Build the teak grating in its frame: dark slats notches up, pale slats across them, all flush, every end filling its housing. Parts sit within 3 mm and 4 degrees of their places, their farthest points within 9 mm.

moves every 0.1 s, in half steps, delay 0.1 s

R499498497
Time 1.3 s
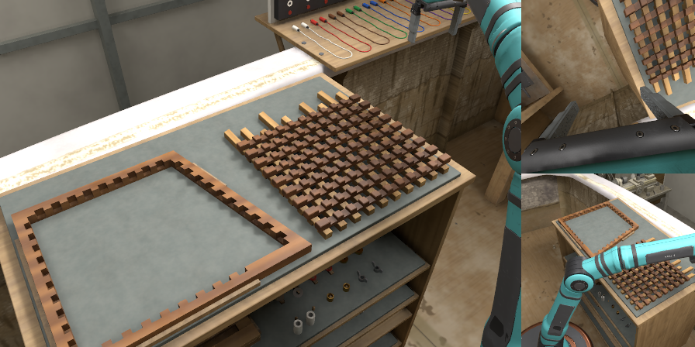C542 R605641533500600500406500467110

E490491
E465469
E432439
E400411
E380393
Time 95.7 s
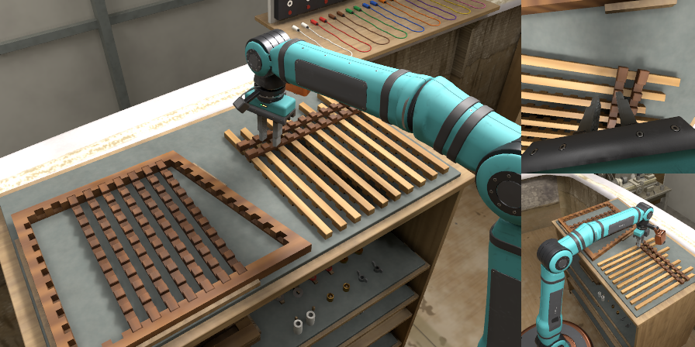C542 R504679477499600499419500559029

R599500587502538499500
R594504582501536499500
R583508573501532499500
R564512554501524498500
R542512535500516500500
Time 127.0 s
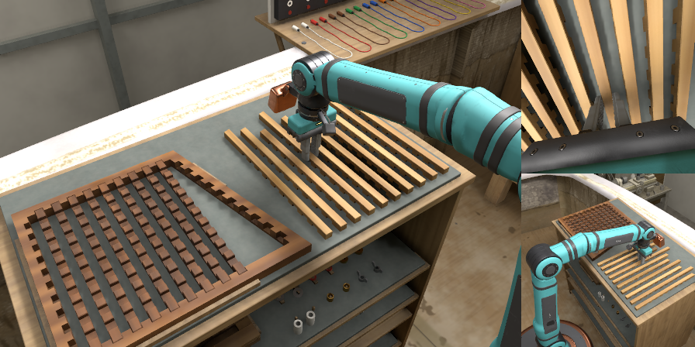C542 R526692475500600500417500445017

R488438475502510501500
R472426452500522500500
R453430425500534500500
R442448410500542500500
R435468401500546500500
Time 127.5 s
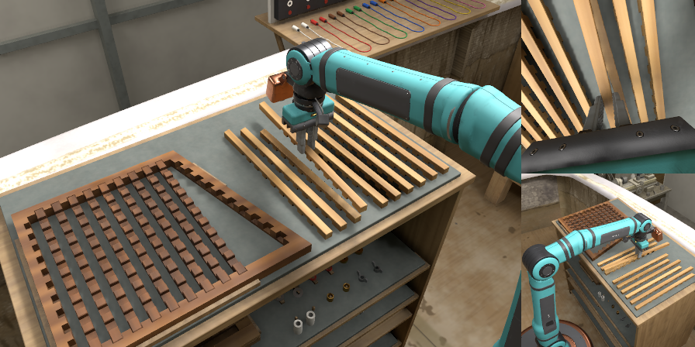C542 R522681469500600500411500454017

R432482396500546500500
R433490395499548502500
R433496396499548502500
R433498397500548502500
R433498397500546500500
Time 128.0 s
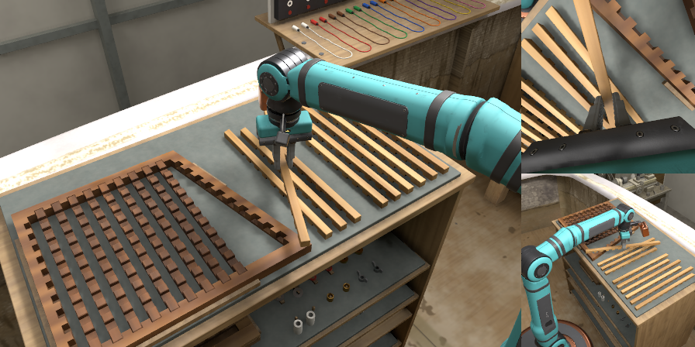C542 R507677447500600500401500487017

R434496396500546500500
R433496397498548500500
R433496397498548502500
R433498397498548502500
R433498397499548502500
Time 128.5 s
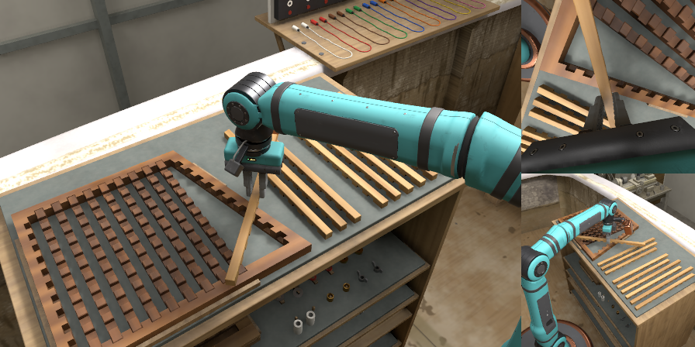C542 R493677425500600500403500523017

R432496395498548501500
R433496395498548501500
R432496395498548501500
R433498395497546502500
R434500398497546502500
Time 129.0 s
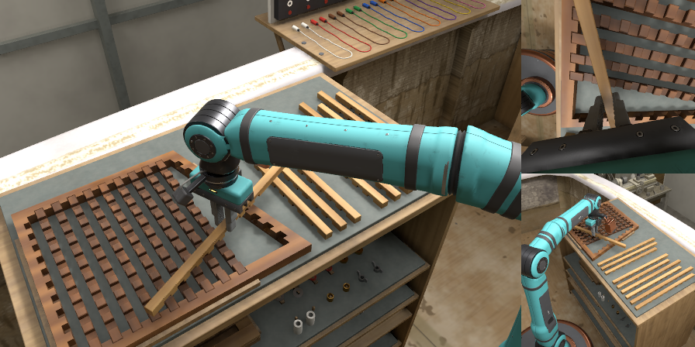C542 R478677403500600500417500556017

R434502399497546502500
R439504404499544501500
R449510423499536501500
R464516446499526502500
R480518470
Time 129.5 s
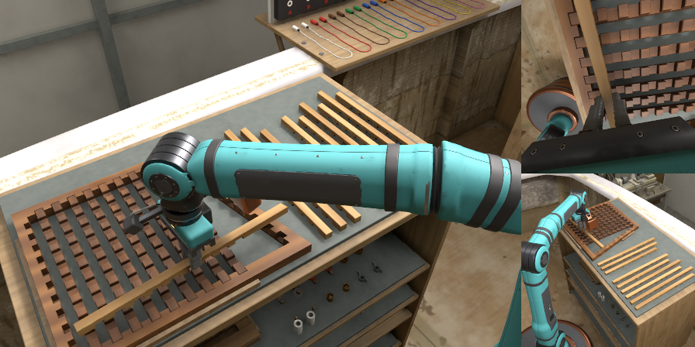C542 R464678383499600500440500580017

R493516485
hold
hold
hold
R503498499
